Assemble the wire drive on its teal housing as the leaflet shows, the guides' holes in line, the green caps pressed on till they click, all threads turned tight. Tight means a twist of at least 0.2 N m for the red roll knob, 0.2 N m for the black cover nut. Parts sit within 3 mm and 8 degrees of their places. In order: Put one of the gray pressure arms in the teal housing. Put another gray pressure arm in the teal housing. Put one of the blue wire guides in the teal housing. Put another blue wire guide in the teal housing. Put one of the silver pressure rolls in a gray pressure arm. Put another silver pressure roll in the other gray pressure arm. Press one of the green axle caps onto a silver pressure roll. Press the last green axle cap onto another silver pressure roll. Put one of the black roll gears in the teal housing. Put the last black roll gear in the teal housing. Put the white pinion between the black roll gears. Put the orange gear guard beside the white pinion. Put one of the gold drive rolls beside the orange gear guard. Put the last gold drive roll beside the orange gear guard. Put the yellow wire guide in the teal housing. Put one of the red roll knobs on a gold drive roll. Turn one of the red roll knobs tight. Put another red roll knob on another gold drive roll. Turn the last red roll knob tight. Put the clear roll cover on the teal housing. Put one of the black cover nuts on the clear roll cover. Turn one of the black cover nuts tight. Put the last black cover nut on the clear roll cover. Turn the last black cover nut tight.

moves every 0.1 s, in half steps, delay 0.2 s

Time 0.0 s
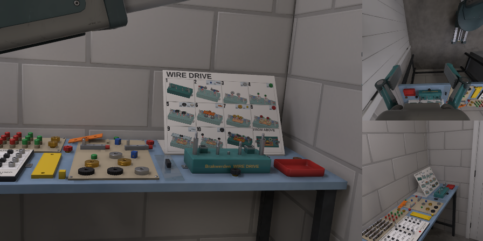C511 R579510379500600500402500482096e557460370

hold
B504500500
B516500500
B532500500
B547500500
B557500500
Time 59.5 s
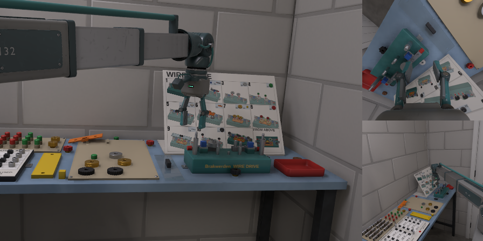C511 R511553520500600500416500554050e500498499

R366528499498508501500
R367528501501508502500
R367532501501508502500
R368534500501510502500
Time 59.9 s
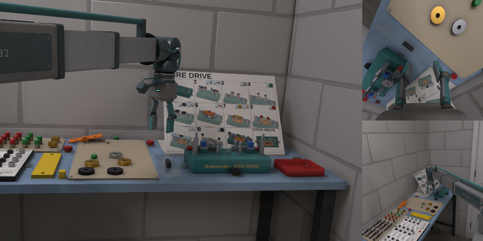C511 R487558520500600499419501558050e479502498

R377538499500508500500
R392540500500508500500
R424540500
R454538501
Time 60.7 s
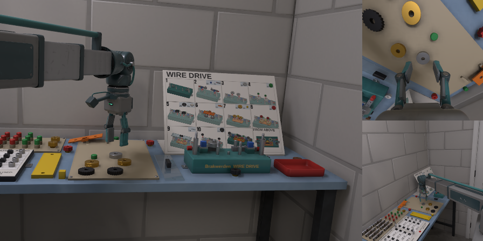C511 R457570520500600500423500564050e449512497

hold
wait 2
R500514500
R500526500
R500534500
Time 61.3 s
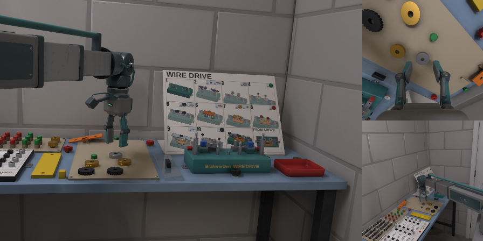C511 R457570520500600500423500564050e449513497

R500534500
R500530500
R500526500
R500520500
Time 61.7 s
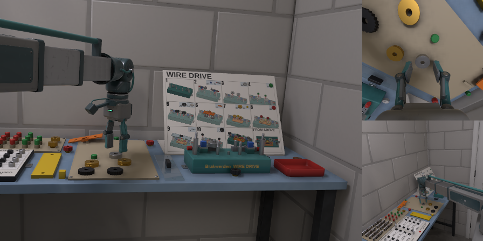C511 R457575520500600500423500564050e449517497

R500514500
R500508500
hold
hold
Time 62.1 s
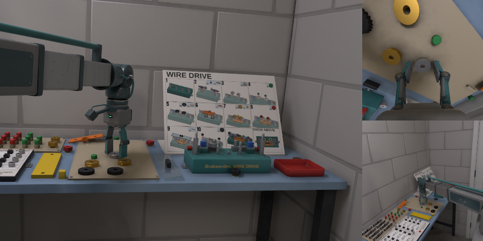C511 R457579520500600500423500564050e449520497

R500500500500500500483
hold
hold
hold
hold
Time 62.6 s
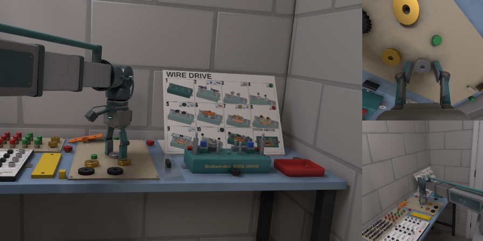C511 R457579520500600500423500564050e449521497

hold
hold
R500500500500500500493
R500500500500500500504
hold
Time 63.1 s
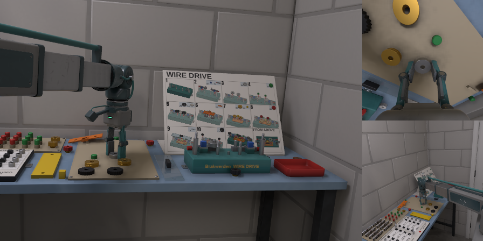C511 R457579520500600500423500564039e449521497

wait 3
R502482499500504500500
R504464500500508500500
R519436501500518500500
R538422501500528500500
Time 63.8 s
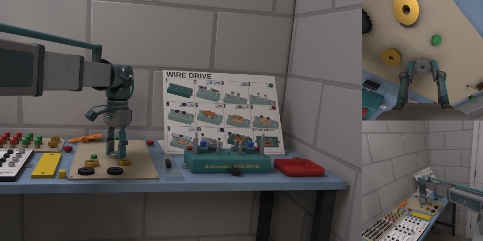C511 R457578520500600500423500564039e449520497

R568422502500538500500
R592432502500544500500
R613452504500546500500
R623468505500546500500
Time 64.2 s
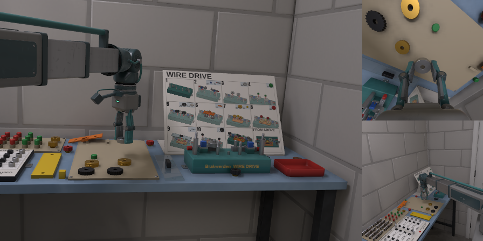C511 R467564521500600500438500578039e458508497

R628480505500546500500
R628484505500546500500
R628486505500546500500
R628488505499546498500
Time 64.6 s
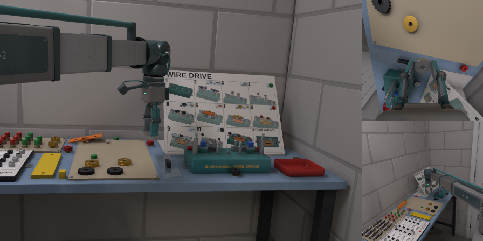C511 R485560521499600500459500591039e472504499

R628488505499546498500
R628488505499546498500
R628486505500546500500
R628488505500546500500
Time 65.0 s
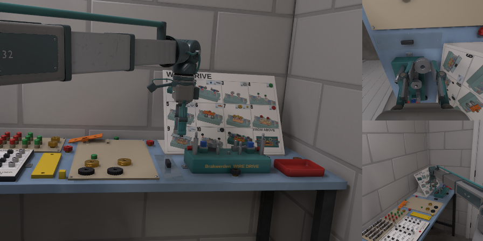C511 R507558522500600500485500599039e492502501

R627488503500546500500
R627492503499546498500
R618496504501544497500
R604504504501538497500
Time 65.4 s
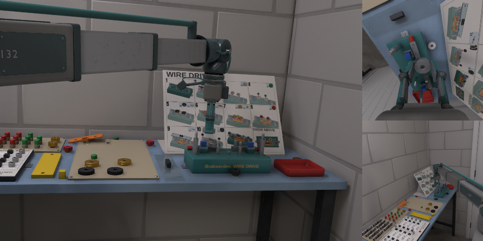C511 R529556523499600500512500599039e512500503

R577514502502526499500
R548522502
R523520500500504500500
R507512500
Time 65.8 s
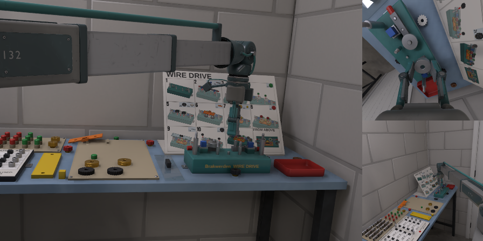C511 R546557523500600500533500595039e529501504

hold
hold
hold
R500500500
hold
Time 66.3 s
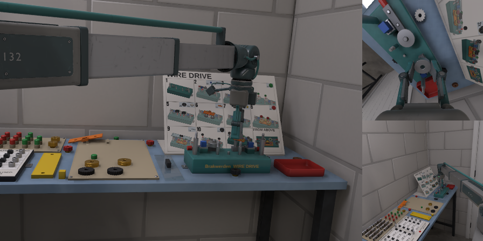C511 R548559523500600500533500594039e531503504

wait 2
R500502500
R500506500
R500510500
R498512501
R498512501
R500512500
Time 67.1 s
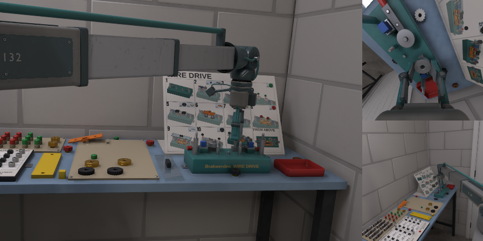C511 R548560523500600500533500594039e531504504

R500512500
R500512500
R500514500
R499514498
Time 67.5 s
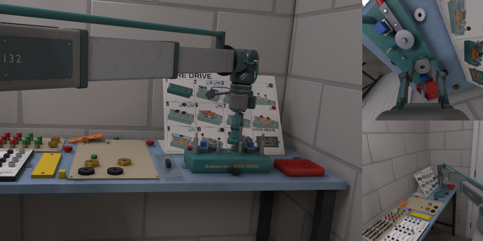C511 R547563523500600500533500594039e531506504

R499514498
R500512500
R500510500
hold
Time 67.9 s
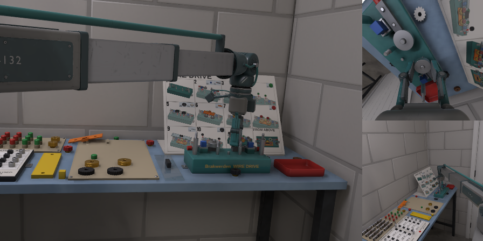C511 R547565523500600500533500594039e531509504

hold
hold
R500502500500500500510
R500502500500500500507
hold
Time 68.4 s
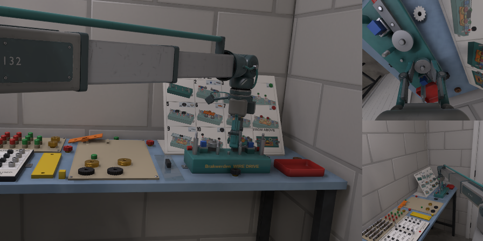C511 R547566523500600500533500594039e531509504

hold
hold
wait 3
R497480499
R493462500500496500500
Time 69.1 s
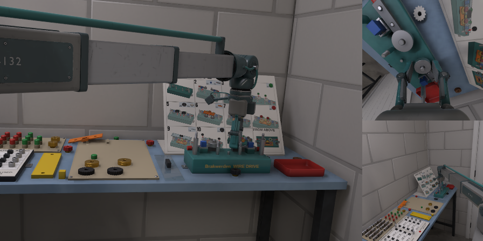C511 R547566523500600500533500594046e531509504

R466444497500484500500
R431442493500472500500
R396456491500460500500
R373476488500456500484
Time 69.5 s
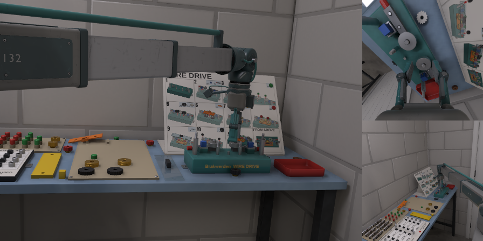C511 R545560523500600500529500596046e530505504

R361498488500454500500
R359510487500454500500
R359514487500454500500
R359516487500454500500
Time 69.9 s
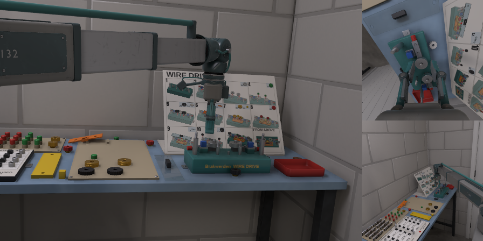C511 R523556521500600500503500600033e512500501

R360514486498454501500
R359514487498454501500
R359514487499454503500
R359516487501454502500
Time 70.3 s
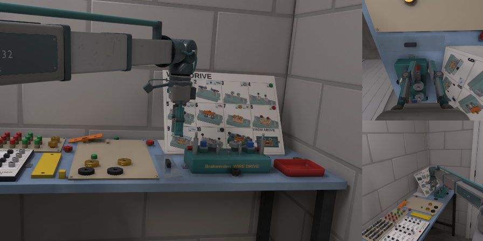C511 R496559519501600500473500596030e484503497

R359516487501454502500
R359516487500454500500
R359516487500454500500
R360516486500454500500
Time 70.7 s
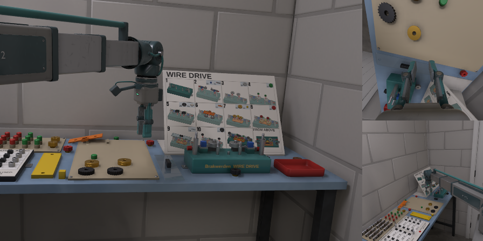C511 R475561517500600500451500587030e467505494

R370522487501456502500
R385526488499462503500
R417532493499474503500
R447534496498484501500
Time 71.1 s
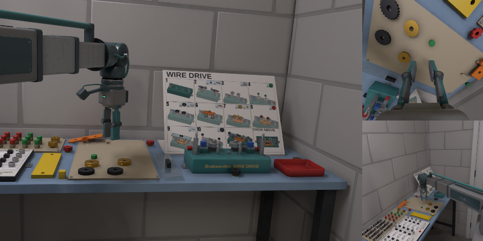C511 R452564515501600500429500571030e446507491

R476526498500494500500
hold
hold
R500502500
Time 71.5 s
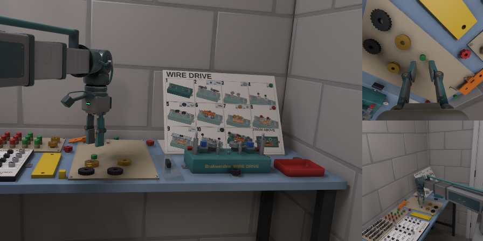C511 R442570514500600500423500564030e436512490

hold
hold
hold
R500512500
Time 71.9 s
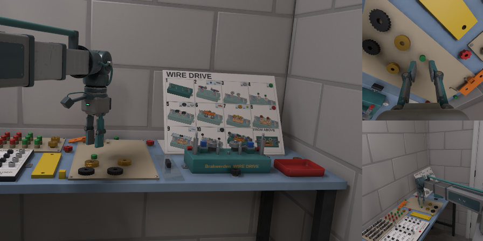C511 R442570514500600500423500564030e436512490

R500526500
R500534500
R499534498
R499528498
R500526500
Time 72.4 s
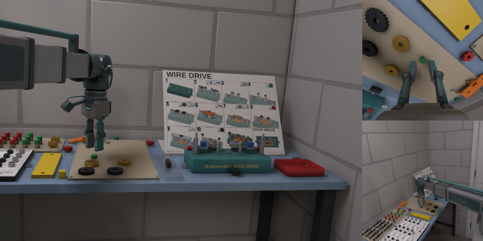C511 R442574514500600500423500564030e436516490

R500520500
R500516500
hold
hold
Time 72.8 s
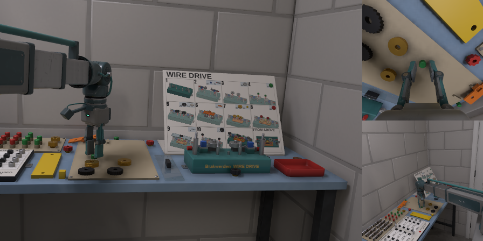C511 R442578514500600500423500564030e436520490

hold
R500500500500500500471
hold
hold
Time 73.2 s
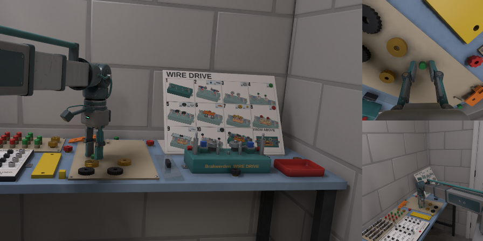C511 R442579514500600500423500564029e436520490

hold
hold
hold
hold
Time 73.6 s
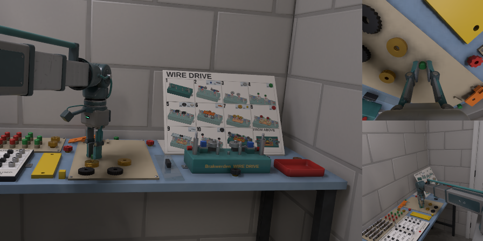C511 R442579514500600500423500564017e436520490

hold
R503482501
R508464502
R533442504
R560434504
R594438506
R615450507
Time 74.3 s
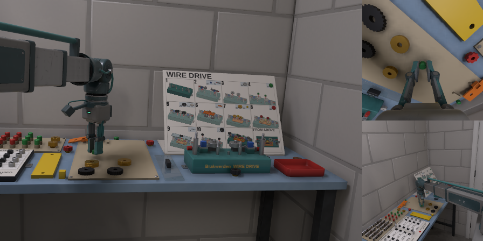C511 R444574514500600500423500564017e437516490

R631464510
R635472510
R635478510
R635478510
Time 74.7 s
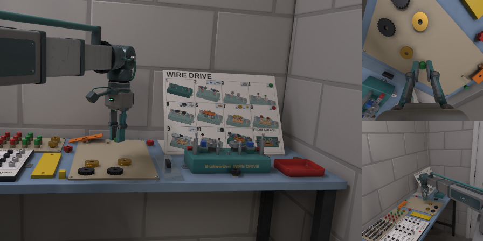C511 R464564516500600500423500564017e458507492

R635478510
R636478511
R635480510
R635480510
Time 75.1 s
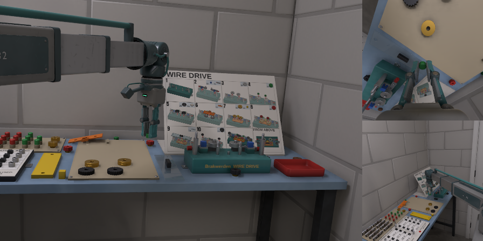C511 R485561517500600500423500564017e474504495

R637482509
R635484510
R628490509
R613498508
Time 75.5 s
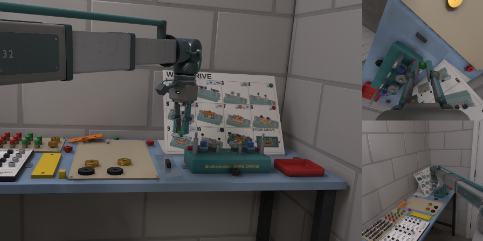C511 R511557519500600500423500564017e500501498

R582510506
R550518503
R523518503
R508512502
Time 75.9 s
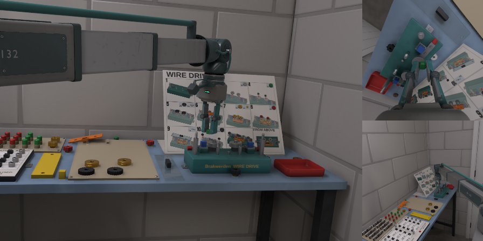C511 R529557520500600500423500564017e515501500

R503506501
hold
hold
hold
